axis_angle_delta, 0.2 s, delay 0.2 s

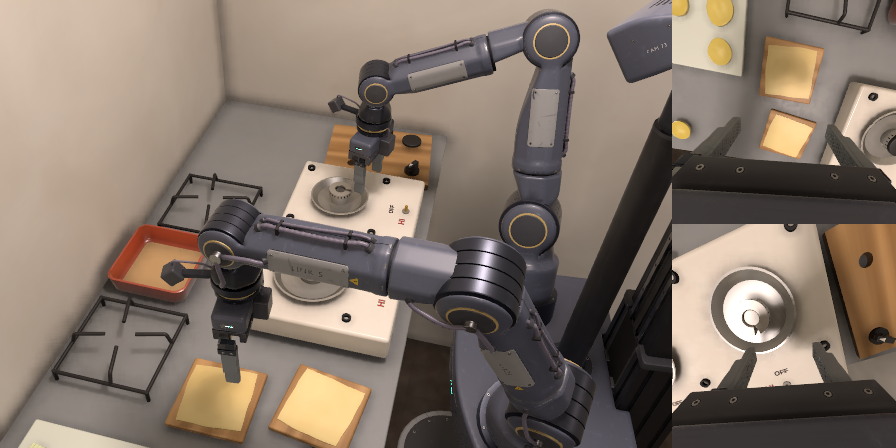R 385 -305 120, 0 1 -100, -35 -94 -1, 72. L 525 202 190, 0 0 -100, 0 -100 0, 110. Base. Camera 331 791 1008, 8 -72 -68, -99 -14 3

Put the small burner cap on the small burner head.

right position: -3.8 -12.5 -1.3; rotation: -0.08 0.00 1.00 4.9
left position: 0.0 0.0 0.0; rotation: 0.99 0.02 0.10 0.1
base: 0.0 0.0 0.0
